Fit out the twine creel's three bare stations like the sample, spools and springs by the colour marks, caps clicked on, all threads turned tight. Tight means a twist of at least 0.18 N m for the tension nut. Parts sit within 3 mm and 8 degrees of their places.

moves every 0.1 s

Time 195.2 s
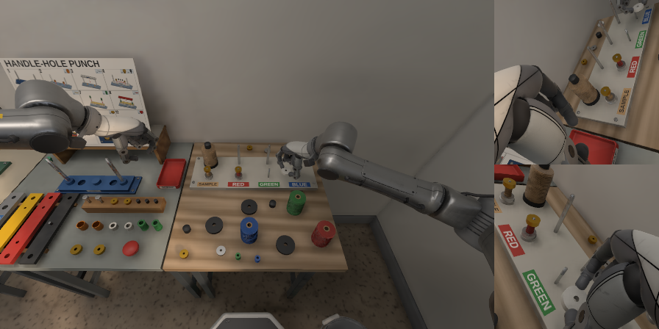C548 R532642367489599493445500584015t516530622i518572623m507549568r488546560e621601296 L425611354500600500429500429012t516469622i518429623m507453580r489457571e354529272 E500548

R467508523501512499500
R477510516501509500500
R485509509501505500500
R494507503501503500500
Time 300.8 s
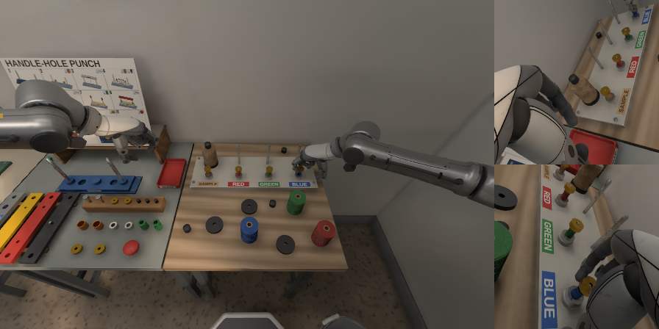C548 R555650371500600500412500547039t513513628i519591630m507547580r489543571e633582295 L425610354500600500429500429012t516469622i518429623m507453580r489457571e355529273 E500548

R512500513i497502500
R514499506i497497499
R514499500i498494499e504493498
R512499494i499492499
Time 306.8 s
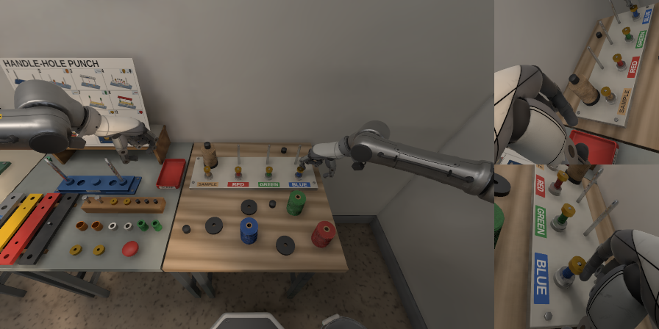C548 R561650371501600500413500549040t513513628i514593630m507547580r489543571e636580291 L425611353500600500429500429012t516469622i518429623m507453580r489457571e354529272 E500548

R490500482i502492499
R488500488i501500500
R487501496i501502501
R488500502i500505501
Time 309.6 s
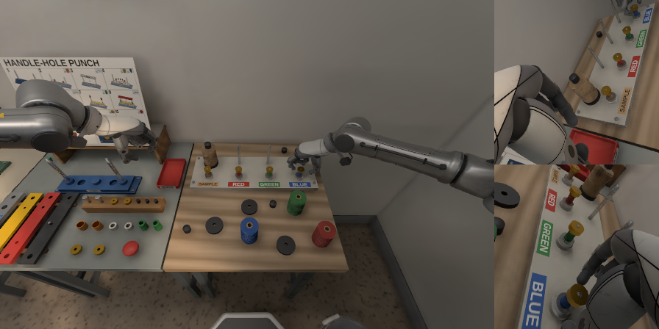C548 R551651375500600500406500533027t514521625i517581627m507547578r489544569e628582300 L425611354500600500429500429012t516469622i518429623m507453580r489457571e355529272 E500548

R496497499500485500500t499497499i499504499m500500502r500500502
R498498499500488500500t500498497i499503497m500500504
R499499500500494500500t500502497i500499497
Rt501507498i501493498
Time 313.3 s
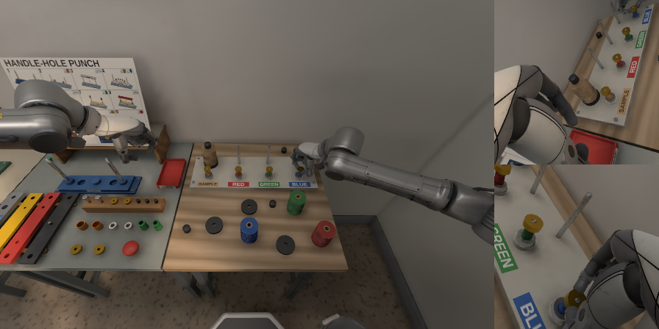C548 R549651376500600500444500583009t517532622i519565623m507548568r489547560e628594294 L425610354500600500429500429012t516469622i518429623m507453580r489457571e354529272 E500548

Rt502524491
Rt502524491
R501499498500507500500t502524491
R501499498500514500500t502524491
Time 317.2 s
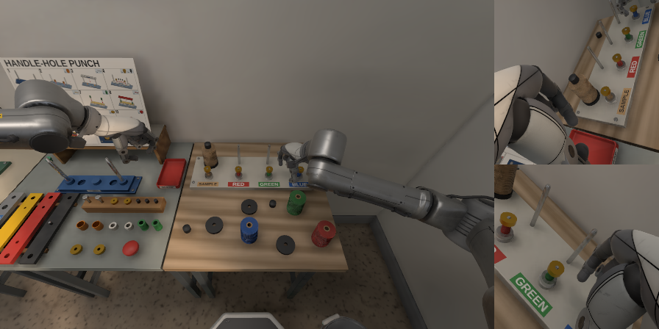C548 R530641363492600497469500595042t513511630i516591631m507547580r489544571e619604296 L425610354500600500429500429012t516469622i518429623m507453580r489457571e355529272 E500548

R455508469498498506500e476521504
R456513469498498506500
R458518471498499505500
R463523474498499505500
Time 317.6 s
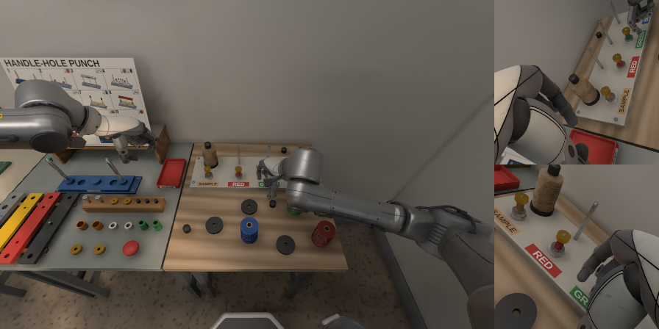C548 R512646351485599495467500594042t512511630i516591632m507547580r489544571e609614296 L425610354500600500429500429012t516469622i518429623m507453580r489457571e355529272 E500548

R469528479498499504500
R480528485499499503500
R489524492
R497516496
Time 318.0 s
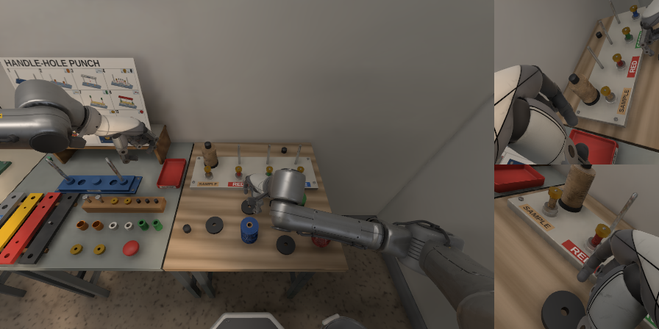C548 R502657345481598493466501594042t512511630i516591632m507547580r489544571e602623292 L425610354500600500429500429012t516469622i518429623m507453580r489457571e355529272 E500548

R500507498
hold
hold
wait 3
R502499500
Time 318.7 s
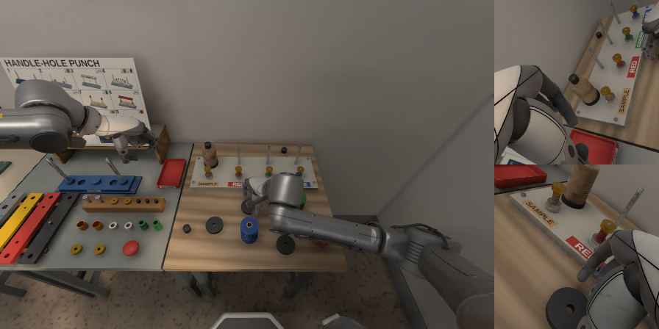C548 R502659345481598493466500594042t512511630i516591632m507547580r489544571e602624291 L425610354500600500429500429012t516469622i518429623m507453580r489457571e355529272 E500548

hold
hold
hold
R501502499
R501506498500499501500
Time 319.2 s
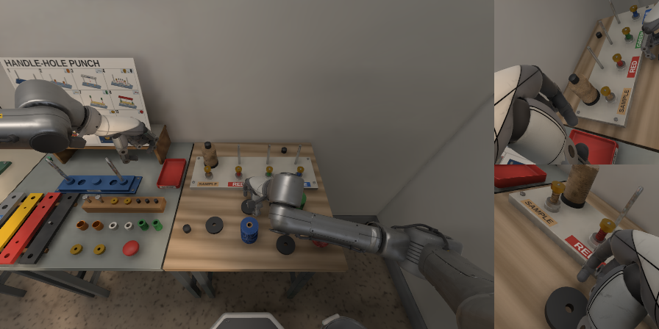C548 R502659345481598493466500594042t512511630i516591632m507547580r489544571e602624291 L425610354500600500429500429012t516469622i518429623m507453580r489457571e355529272 E500548

R501509498
R502509499
R501507499
R501505499t500502498i500498498
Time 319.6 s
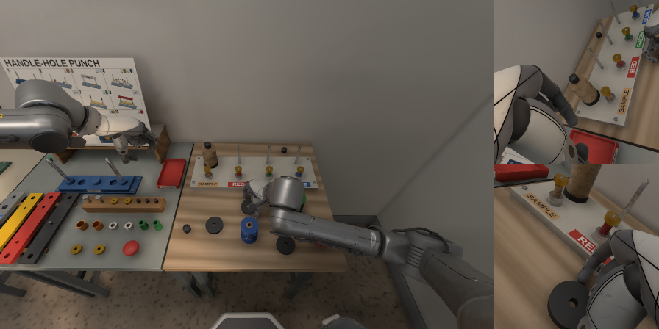C548 R502663345480598492465500594042t512511630i516591632m507547580r489544571e602625289 L425610354500600500429500429012t516469622i518429623m507453580r489457571e355529272 E500548

R501503499t501505495i500495495
R501503499t502509492i500492492e500499501
R500503499t502510494i500491494e500499501
R501502499t502510497i501490497e500499501
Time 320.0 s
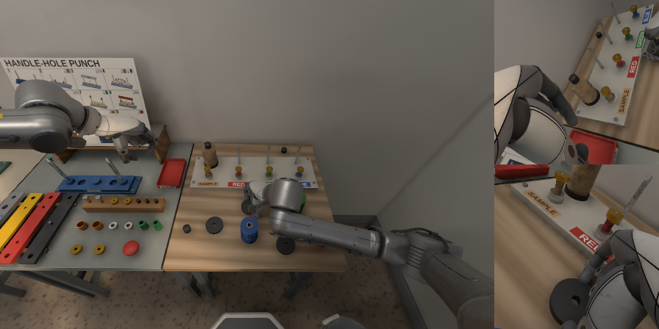C548 R502664345480598492465500594031t514518623i516584624m507547580r489544571e602625289 L425611354500600500429500429012t516469622i518429623m507453580r489457571e355529272 E500548

R501501499t499499504i501498501
Rt499502503i501495500m500500497r500500498
Rt499507502i501491499r500500497
Rt500509500m500500496r500500497
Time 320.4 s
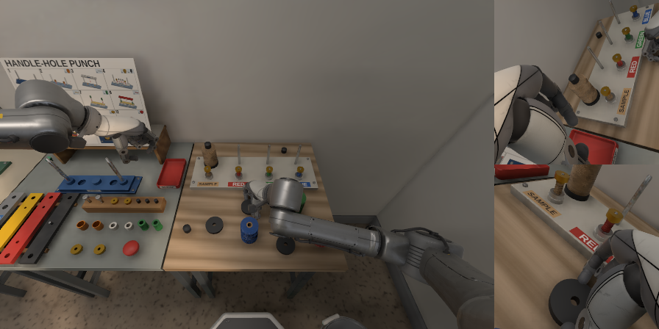C548 R502664345480598492465500594032t514517626i516583625m507547578r489544569e602625289 L425610354500600500429500429012t516469622i518429623m507453580r489457571e355529273 E500548

Rt500510498i501491497m500500497r500500497
R501502499t500509498m500500497r500500497
Rt500509498m500500497r500500497
Rt500509499m500500497r500500497
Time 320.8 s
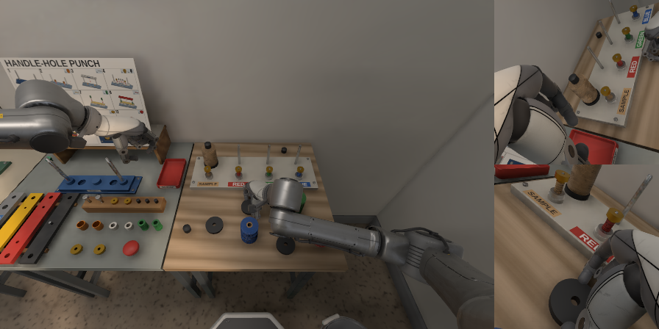C548 R502664345480598492465500594031t514517625i516582624m507547574r489544565e602625289 L425611354500600500429500429012t516469622i518429623m507453580r489457571e355529273 E500548

Rt500509499m500500497r500501497
R501500499t500508499m500500497r500501497
R501495499t500508500i501493499m500500497
R501487500t500507500i501494499m500500497r500501498
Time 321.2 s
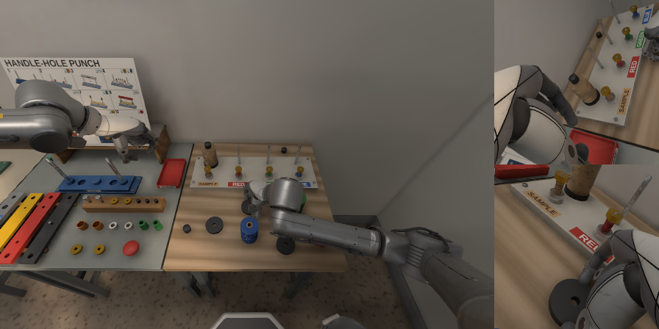C548 R502663345480598492465500594032t514517625i517582624m507547570r489545562e602625289 L425611354500600500429500429012t516469622i518429623m507453580r489457571e355529272 E500548

R500474504t500507499m500501498
R498464510t500507499m500501498r500501499
R496458521t500507499i500494499r499501499
R494458530t500506499i500495499e491474534
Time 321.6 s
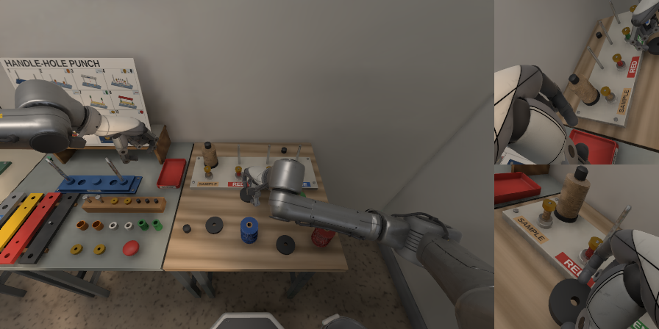C548 R501649351480598493465500594032t514517625i516583625m507548568r489546560e601620296 L425610354500600500429500429012t516469622i518429623m507453580r489457571e355529273 E500548

R493460538t500506499e488471536
R492463542t500506499e485471535
R491466545t500506499e483473532
R491469546t500506499e481473530
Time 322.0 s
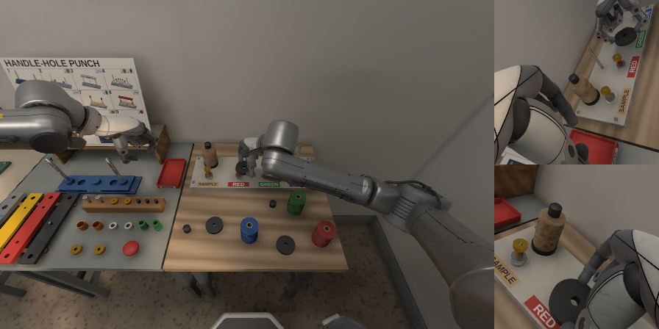C548 R497635369480598492465501594032t514517625i516583625m507548568r488546560e596609310 L425611354500600500429500429012t516469622i518429623m507453580r489457571e355529272 E500548

R491474547
R491479548
R492486543
R494494536
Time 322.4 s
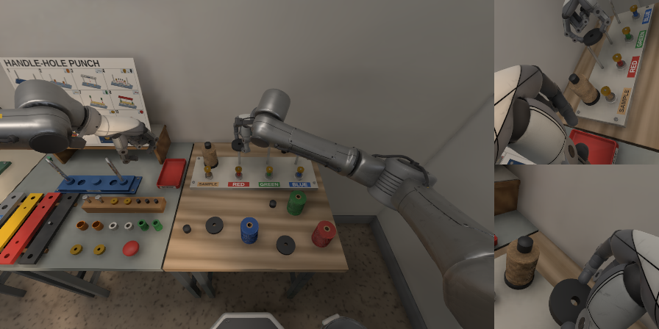C548 R493628387481598491465501594032t514517625i516583625m507548568r488546560e587599320 L426611354500600500429500429012t516469622i518429623m507453580r489457571e355529272 E500548

R496503524
R498508513
R500507504
R501503500
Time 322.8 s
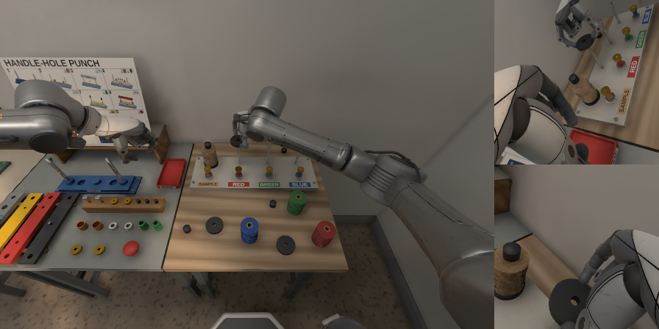C548 R492630393480598492465501594032t514517625i516583625m507548568r488546560e583598322 L426610354500600500429500429012t516469622i518429623m507453580r489457571e355529272 E500548

hold
R501500499501501500500
R501499499
hold
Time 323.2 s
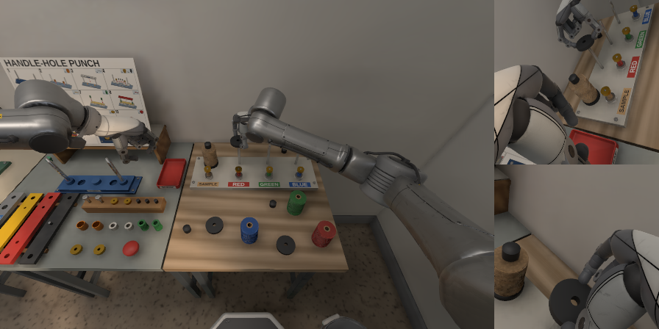C548 R492630393480598493466500594032t514517625i516583625m507548568r488546560e582598321 L426610354500600500429500429012t516469622i518429623m507453580r489457571e355529272 E500548

R502499499t500506499
R502501499t500506499
R502503499t500506499
R502505499t500506499
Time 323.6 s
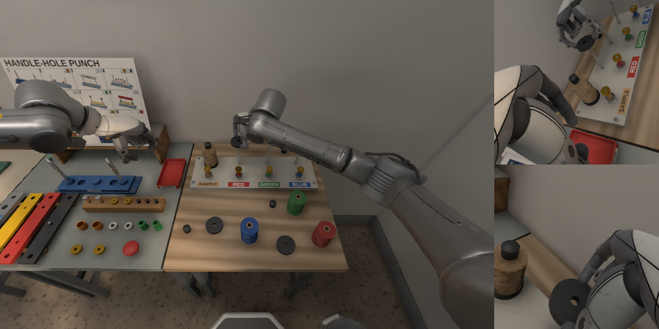C548 R492631393480598493466500594032t514517625i516583625m507548568r488546560e583599321 L426610354500600500429500429012t516469622i518429623m507453580r489457571e355529272 E500548

R501505499t500506499
R501506499t500506499
R501507499500500502500t500506499
R502511499497500508500t500506499
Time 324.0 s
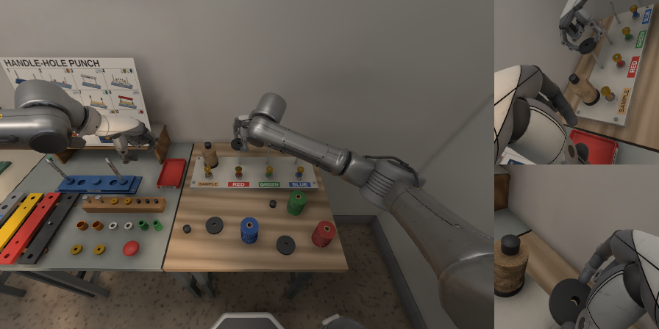C548 R492635393478597492466500594032t514517625i516583625m507548568r488546560e583600320 L426611354500600500429500429012t516469622i518429623m507453580r489457571e355529272 E500548

R503514500495500513500t500506499
R503515500496500510500t500506499
R502515499t500506499
R501520499t500506499
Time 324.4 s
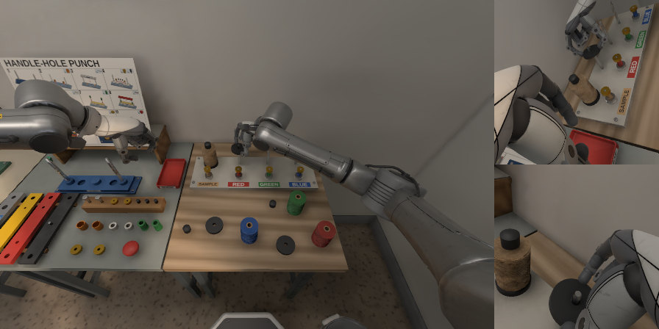C548 R492641393468594488465501594032t514517625i516583625m507548568r488546560e584605317 L425610354500600500429500429012t516469622i518429623m507453580r489457571e355529272 E500548

R501526499t500506499e496509495
R501531499t500506499e495511494
R501532499t500506499e494512493
R501528499501500501500t500506499
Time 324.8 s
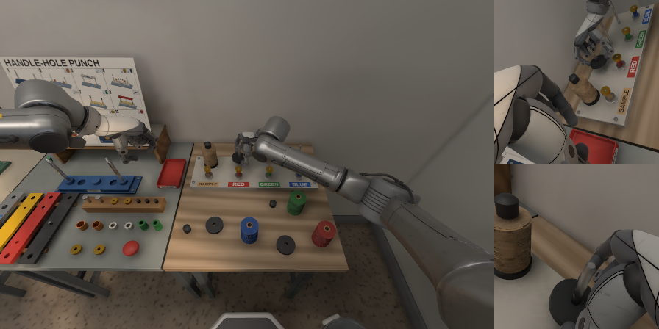C548 R492654393468594488465501594032t514517624i516583625m507548568r488546560e582609314 L426610354500600500429500429012t516469622i518429623m507453580r489457571e355529272 E500548

R501521499t500506499
R501515498t500506499
R501508499t500504500i501496500
R501502499t500501500i500499500
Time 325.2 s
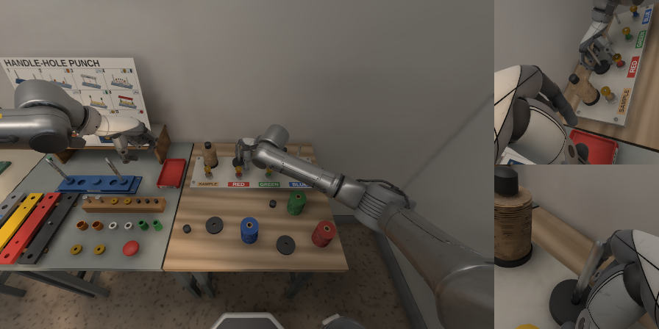C548 R492660393468594488465500594032t514517625i516583625m507548568r488546560e581613312 L426610354500600500429500429012t516469622i518429623m507453580r489457571e355529272 E500548

R501498499500500500500t500500501i500500501
R501496499t500499501i500501501
R500495499t500499501i500501501
Ri500501502
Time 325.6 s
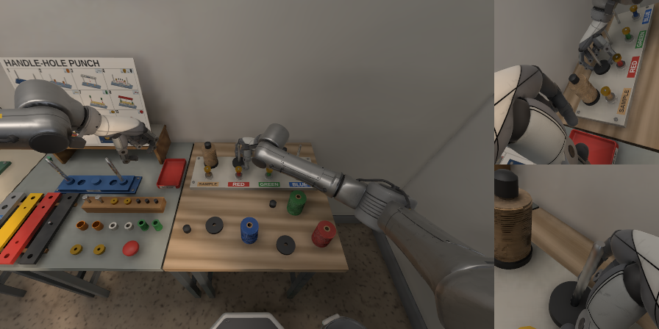C548 R492659393468594488465500594035t514516626i516585626m507548568r488546560e581612312 L426610354500600500429500429012t516469622i518429623m507453580r489457571e355529272 E500548

Rt500498502i500503504m500500501r500499501
Rt499496504i500505505m500499506r500498505
Rr501499506
Rm500500506r501500507
